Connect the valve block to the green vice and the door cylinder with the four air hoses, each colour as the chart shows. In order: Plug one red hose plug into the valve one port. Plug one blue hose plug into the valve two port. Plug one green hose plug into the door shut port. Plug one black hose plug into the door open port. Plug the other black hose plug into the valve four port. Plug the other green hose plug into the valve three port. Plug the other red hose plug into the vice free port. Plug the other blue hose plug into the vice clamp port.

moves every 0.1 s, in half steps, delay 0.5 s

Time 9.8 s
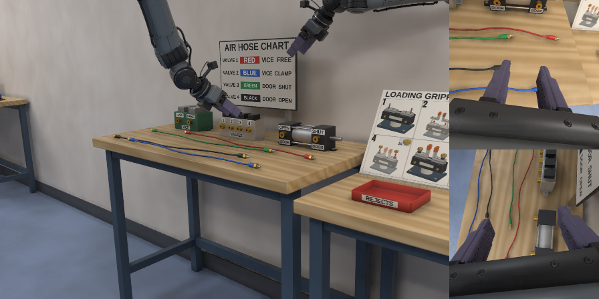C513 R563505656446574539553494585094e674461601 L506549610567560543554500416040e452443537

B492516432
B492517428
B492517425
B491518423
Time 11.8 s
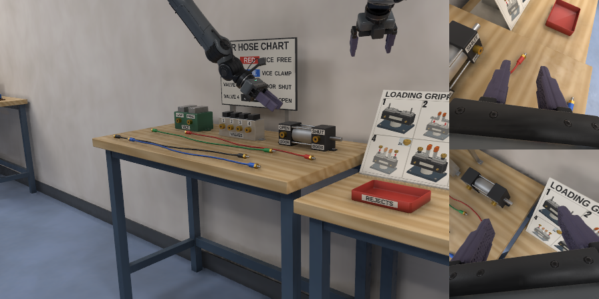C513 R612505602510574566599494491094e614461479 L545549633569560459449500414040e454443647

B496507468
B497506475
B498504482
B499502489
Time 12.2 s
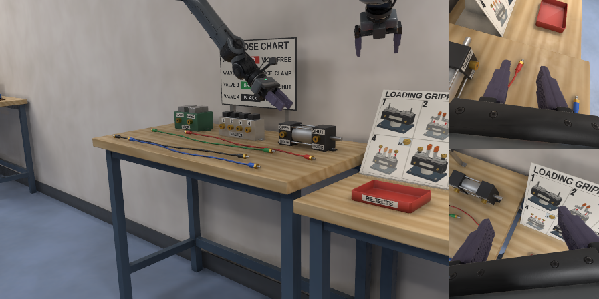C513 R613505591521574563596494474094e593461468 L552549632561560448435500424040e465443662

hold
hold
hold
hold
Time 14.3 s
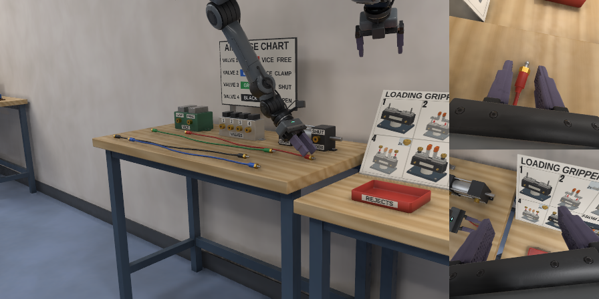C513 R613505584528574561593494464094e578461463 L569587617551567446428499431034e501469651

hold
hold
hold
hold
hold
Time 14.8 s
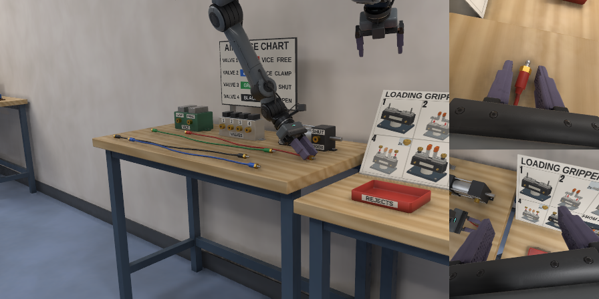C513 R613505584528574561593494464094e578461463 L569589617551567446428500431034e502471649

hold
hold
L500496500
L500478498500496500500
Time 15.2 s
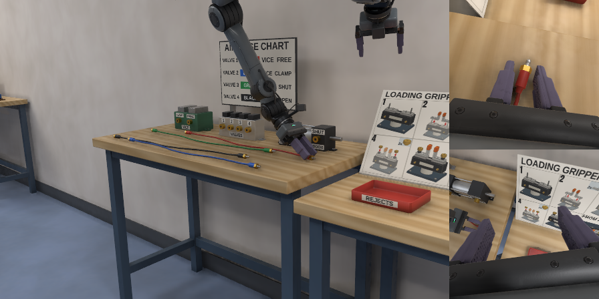C513 R613505584528574561593494464094e578461463 L569589617551567446428500431023e502471649

L496456499502488500500
L489438506502480500500
L483432516500472498500
L477444529501468496500
L471462538503464495500
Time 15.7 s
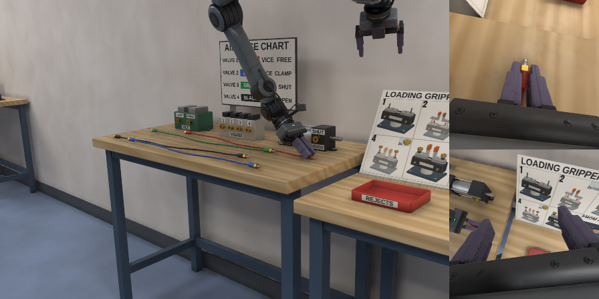C513 R613506584528574561593494464094e578461463 L569589617551567446428500431014e502470649

L468476545506464497500
L465484549506464497500
L463488552506462497500
L463488550506464499500
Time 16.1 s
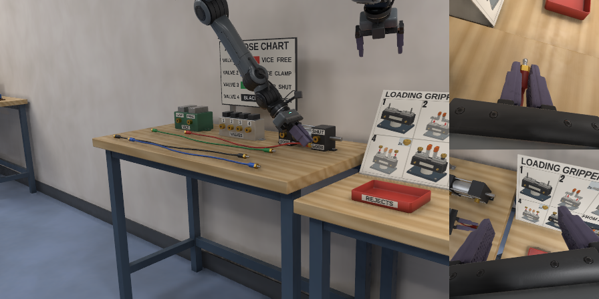C513 R613505584528574561593494464094e578461463 L566575620560567457442501419014e483462658

L463486550506464499500
L463486552506464499500
L459488551506464499500
L457488555508464500500
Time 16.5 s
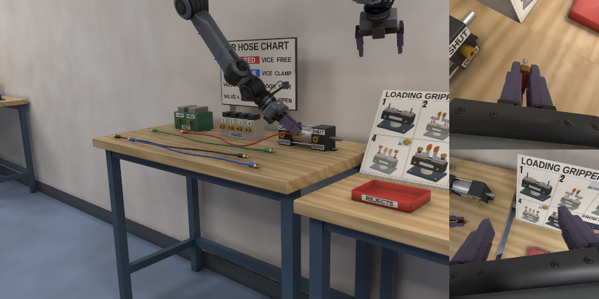C513 R613505584528574561593494464094e578461463 L560570629570567476463505407014e472459657

L454490558508464500500
L448490561508464500500
L443492566509464502500
L438494571509466502500
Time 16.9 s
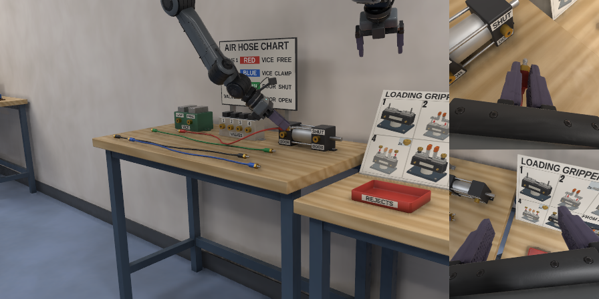C513 R613505584528574561593494464094e578461463 L551567640574567499490509401014e461456654

L431496578509466502500
L424500580507468505500
L424502582507472505500
L424506582509474504500
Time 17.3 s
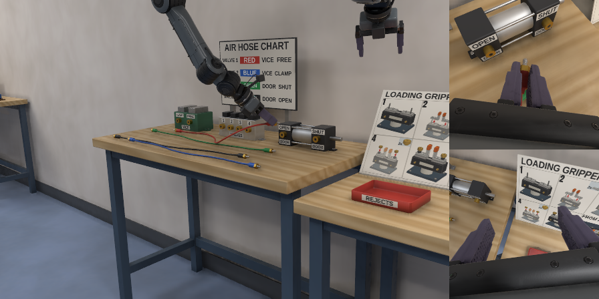C513 R613505584528574561593494464094e578461463 L539564655570567526521516404014e452454651

L422508580509478504500e496492503
L421510578507482505500
L422512582507484505500
L421514578505486507500
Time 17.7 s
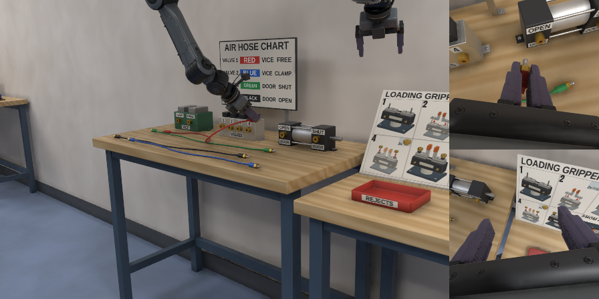C513 R613505584528574561593494464094e578461463 L525564670560566544542521412014e449452649

L423514576505486507500
L425514579507486507500
L437520577505488505500
L453526574505490505500
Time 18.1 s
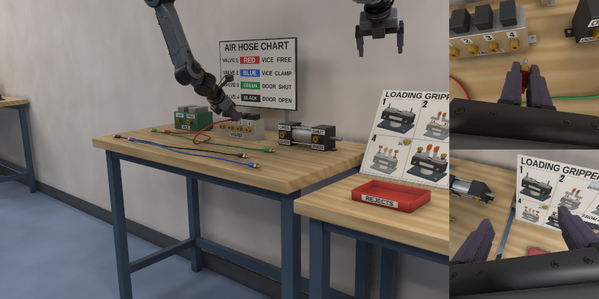C513 R613505584528574561593494464094e578461463 L508566688550565558555527421014e447450650

L480532565503492504500
L504538554500494502500
L518536543
L522530530
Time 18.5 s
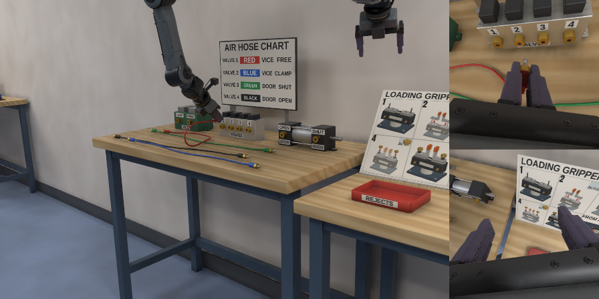C513 R613506584528574561593494464094e578461463 L491569706540564566562534429014e448451649

L515518513
L505506503
L498500500
hold
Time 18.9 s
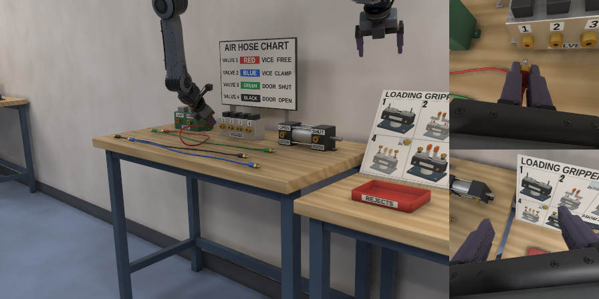C513 R613506584528574561593494464094e578461463 L485576721535564569565537434014e458461647

hold
hold
L506500509504500497500
L513502514507502495500
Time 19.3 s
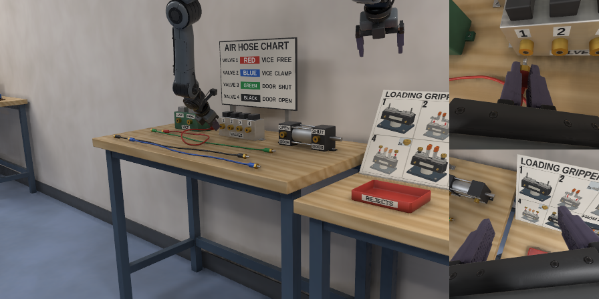C513 R613506584528574561593494464094e578461463 L488580725534564569565537434014e467467645

L519502513
L517498515
L521492525e518500509
L535488532e522500510
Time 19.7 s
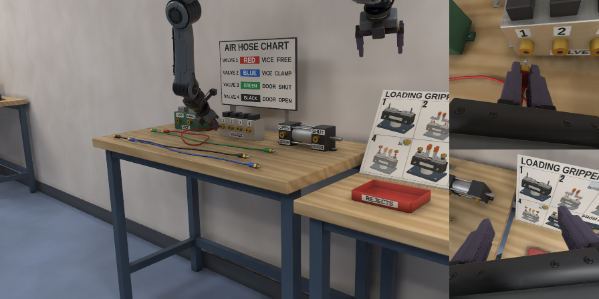C513 R613506584528574561593494464094e578461463 L488580725534564569565537434014e467467645

L544484540e527502511
L553478543e527502511
L543480535e521504502
L531480523e515508493
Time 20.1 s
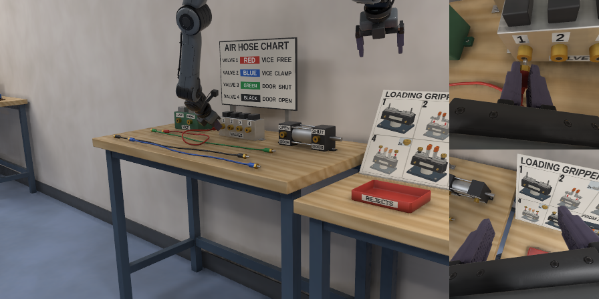C513 R612506583528575561593494464094e578461463 L490581727536562570565537434014e476473641

L521482514e511508492
L514486508e507506493
Le507504495
L514492510e507502497
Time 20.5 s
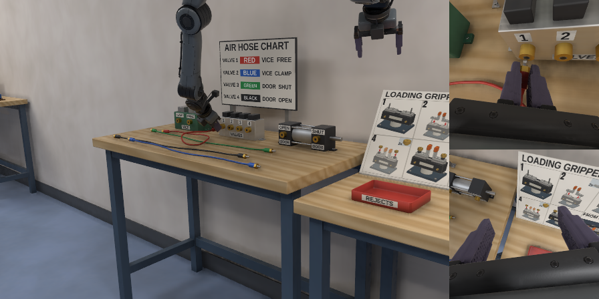C513 R611506582528575560593494464094e578461463 L490582728533564569565538434014e477472643

hold
hold
hold
L504494499
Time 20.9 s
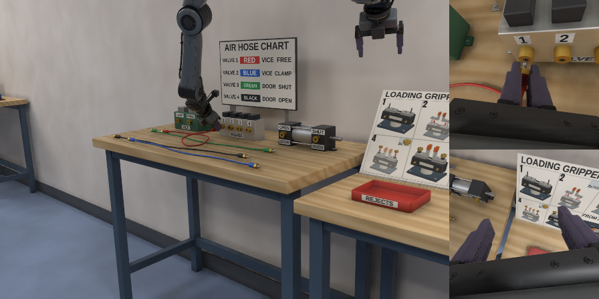C513 R612506583528575560593494464094e578461463 L490581728535562570565537434014e477473642

L494494489
L484498481
L479500477
L492500489
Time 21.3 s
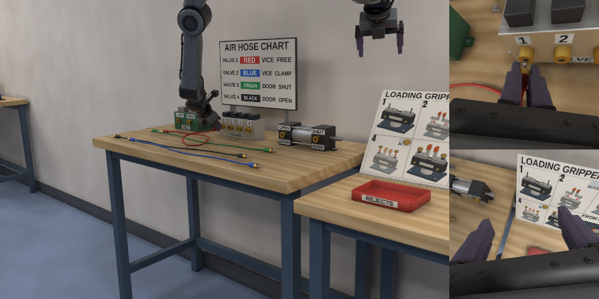C513 R612506583528575561593494464094e578461463 L490581728535562570565537434014e477473641

L503500504
L507500507
hold
hold
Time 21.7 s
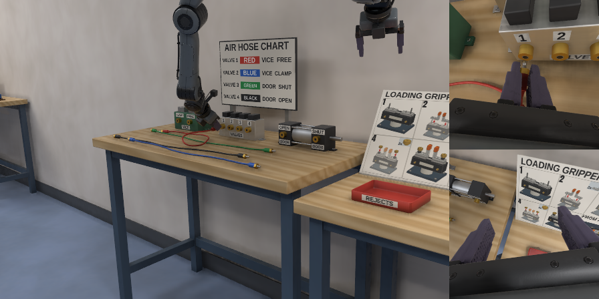C513 R613505584528574561593494464094e578461463 L489581726536561571566537434014e472472641

hold
L510498508502502500500
L517496517
L520496519
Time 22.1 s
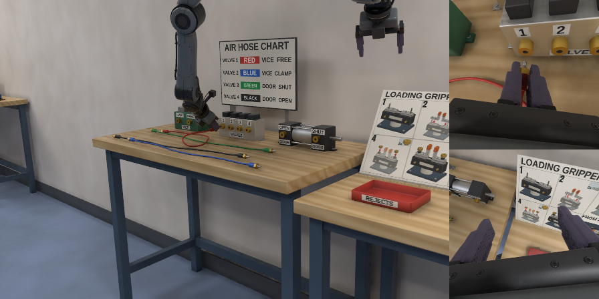C513 R613505584528574561593494464094e578461463 L488581725536561571566537434014e471472640

L516496517
L522496520
L532494529e532504508
L539490535502500498500e532502510
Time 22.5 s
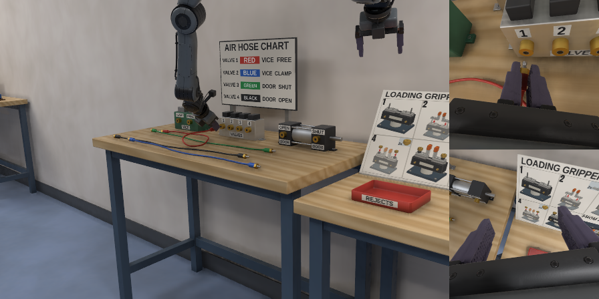C513 R612506584528574561593494464094e578461463 L488580726537560571565538434014e473472640

L546486540
L536488530
L510494512502500500500 B500500500
hold
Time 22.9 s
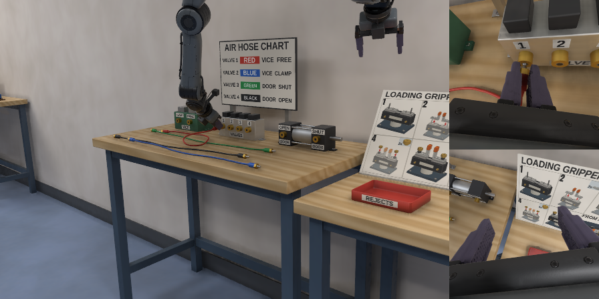C513 R612506583528575561593494464094e578461463 L492580729536561571565538434014e477473642

hold
L513496514502500498500
hold
hold
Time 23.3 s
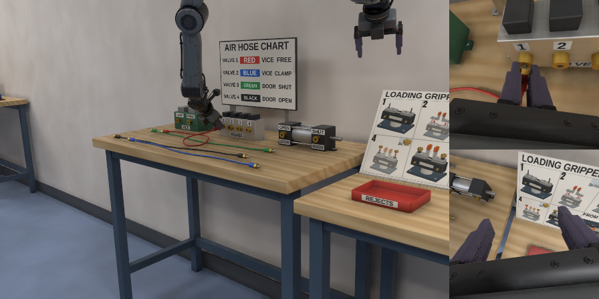C513 R612506583528575560593494464094e578460463 L492580729535562570565538434014e475472642

L512494512
L510494508
hold
L507494507
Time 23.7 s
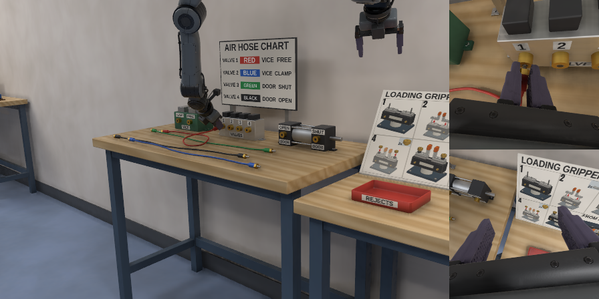C513 R612506583528575561593494464094e578461463 L492580729535562570565538434014e473471642

L507494505
L505494505
L505496503
hold
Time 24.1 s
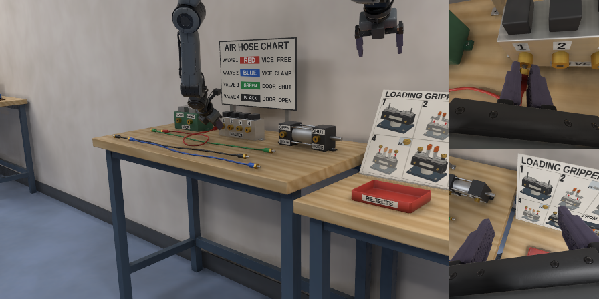C513 R612506583528575561593494464094e578461463 L492580729535563570565538434014e472471642

hold
hold
hold
L512494510
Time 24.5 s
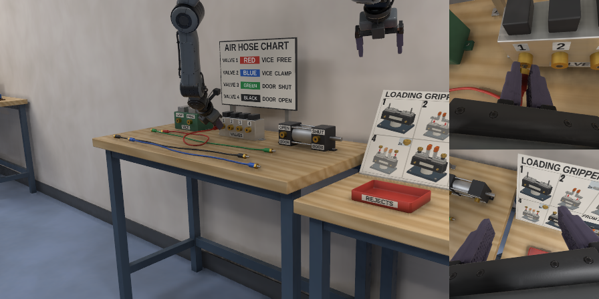C513 R612506583528575561593494464094e578461463 L492580729535562570565537434014e471470642

L522492518
L529490525
L536488530
L536488530
hold
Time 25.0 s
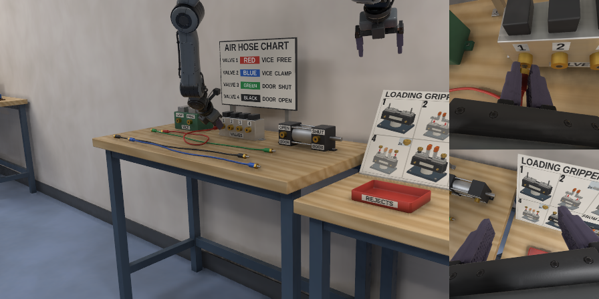C513 R612506583528575561593494464094e578461463 L492580729535563570565538434014e471470643

L507498507502500500500
hold
hold
hold
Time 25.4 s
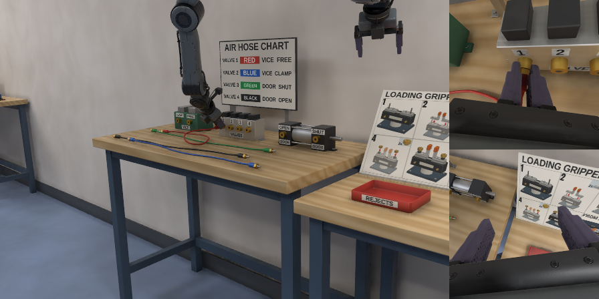C513 R612506583528575561593494465094e578461463 L493580730533564569565538434014e471469644

hold
L507496507
L507496505
L505496503
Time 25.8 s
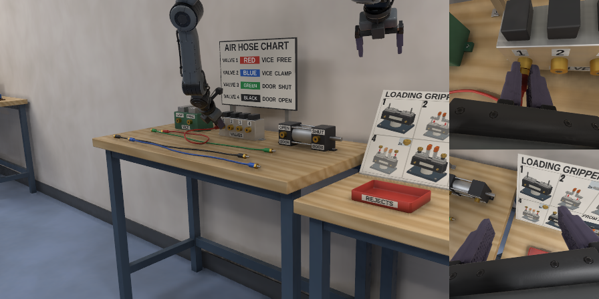C513 R612506583528575561593494464094e578461463 L493580730533564569565538434014e470469644

L502496502
L500498498
L498498498
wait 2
L498498498500500500529
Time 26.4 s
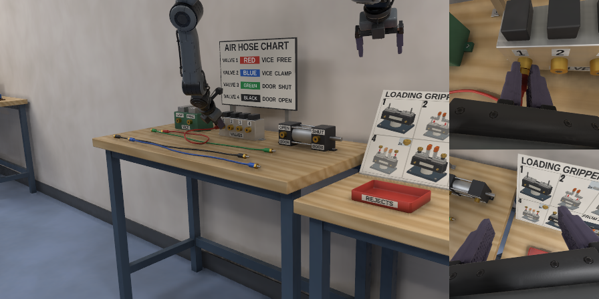C513 R612506584528574561593494464094e578461463 L493580730533564569565538434014e470469644

hold
hold
L498500498
hold
hold
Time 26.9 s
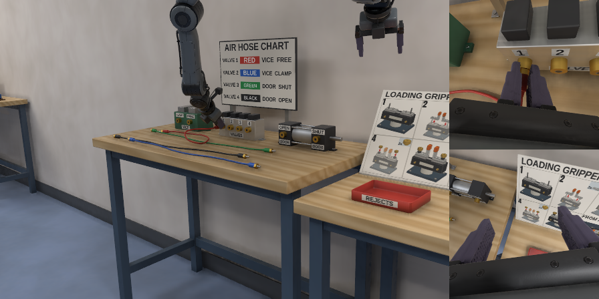C513 R613505584528574561593494464094e578461463 L493579730534563570565538434014e470469644

L498494500
L493476493
L488458480500502500500
L488450458498508498500
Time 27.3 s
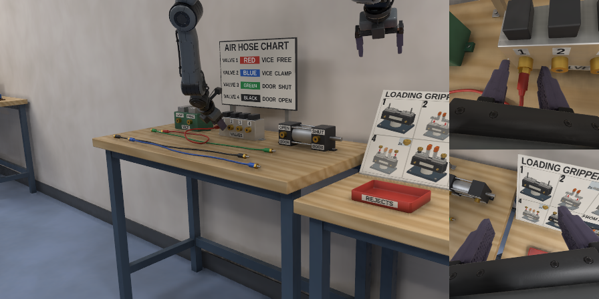C513 R612505584528574561593494464094e578461463 L493579730534563570565538434043e470469644

L498452433495514495500
L508468411495522493500
L517484397495528493500
L521492388493530493500
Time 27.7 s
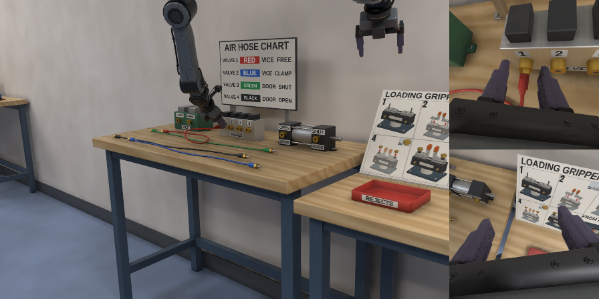C513 R613505584528574561593494464094e578461463 L492576728534563570565538434043e465466644

L521492388492530491500
L521494388492530491500
L521496388491530494500
L520498388491530496500
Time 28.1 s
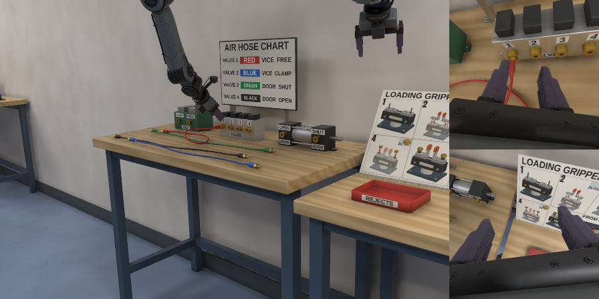C513 R612506584528574561593494464094e578461463 L492567712544564563557534425043e447453645

L518502389491530496500
L519506386491530496500
L520508388491528496500
L518510389489528496500
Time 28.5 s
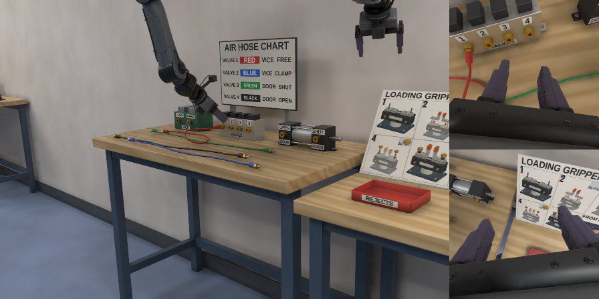C513 R612505584528574561593494464094e578461463 L497565684561565544538525411043e439446643

L517514387489530496500
L518518389489530498500
L516520389490528500500
L514520391490528500500
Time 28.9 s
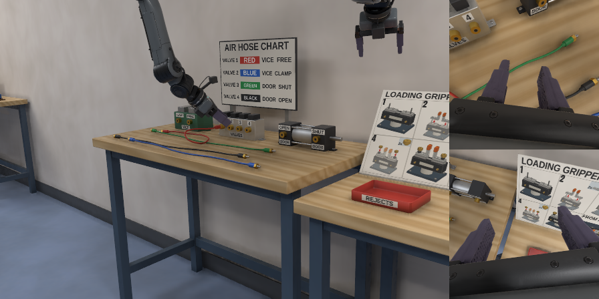C513 R612505584528574561593494464094e578461463 L501566662570566528520519404043e437445642

L516522389490528500500
L514522391490528500500
L513520398490526500500
L509516421492520501500
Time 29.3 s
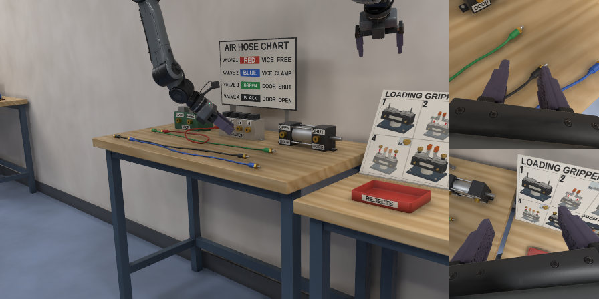C513 R612506584528574561593494464094e578461463 L505569637575566506498511401043e438448640

L506512446494514501500
L501506473498508500500
hold
hold
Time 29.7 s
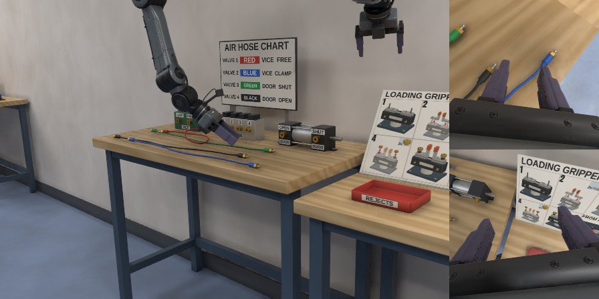C513 R612506584528574561593494464094e578461463 L508574612574565485477504403043e441453638

L504502499
L523514494
L542530488
L554542486
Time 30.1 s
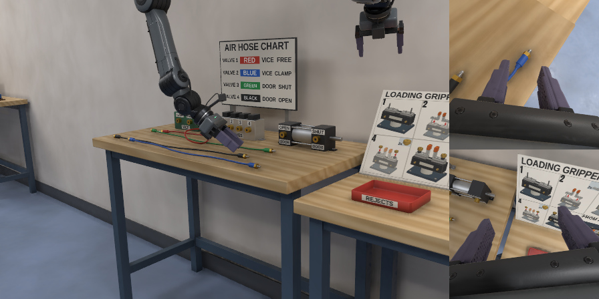C513 R612505584528574561593494464094e578461463 L509576602572565477469501405043e443457636

L554546486498500502500
L537542489
L517534495
L504518497
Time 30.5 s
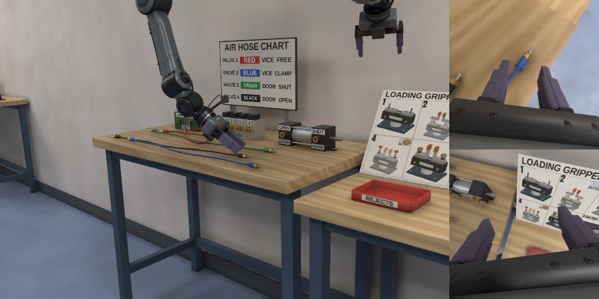C513 R612506584528574561593494464094e578461463 L514579601572565477469501405043e447461635

L502506500
hold
hold
hold
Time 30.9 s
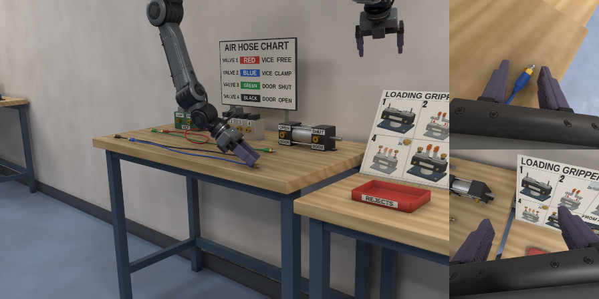C513 R613505584528574561593494464094e578461463 L522588598572565476469500405043e453468631

hold
L498500500
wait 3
L500500498500500500460
L500500498500500500460
L500500500500500500460
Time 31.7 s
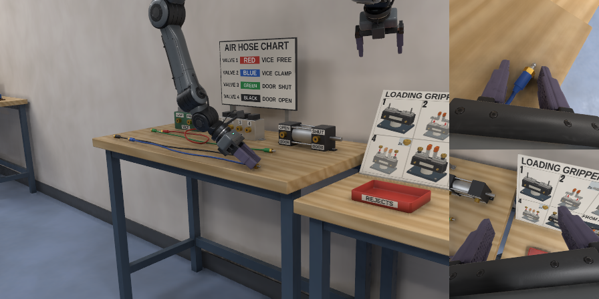C513 R612505584528574561593494464094e578461463 L522589598572565476469500405043e455470629

hold
L500500500500500500461
L500500500
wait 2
L498490500500496500500
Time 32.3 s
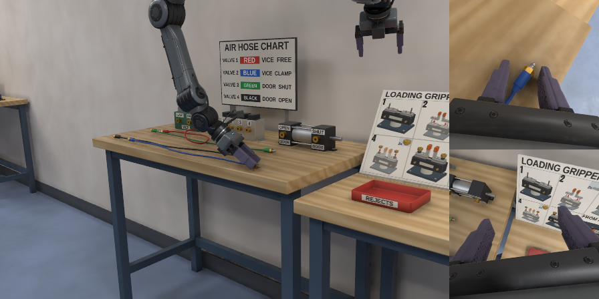C513 R612505584528574561593494464094e578461463 L522589598572565476469500405032e455470629

L498470500500488500500
L497450505500480500500
L496436513500470500500
L500436533500466498500
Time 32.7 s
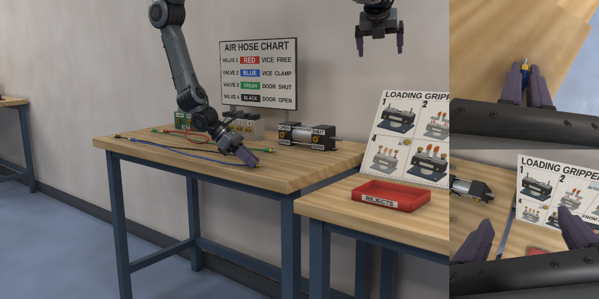C513 R612505584528574561593494464094e578461463 L522589598572565476469500405014e455470629

L505448558502464498500
L512462583502464500500
L515470599500464500500
L514476607500464500500
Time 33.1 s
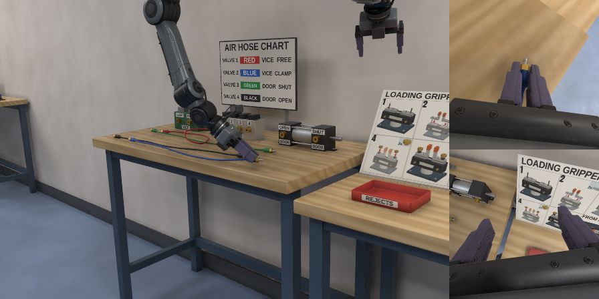C513 R612505584528574561593494464094e578461463 L522583598573566482477500403014e450466630

L513478610500464500500
L508480608500466500500
L500482610500468500500
L490486610500470500500
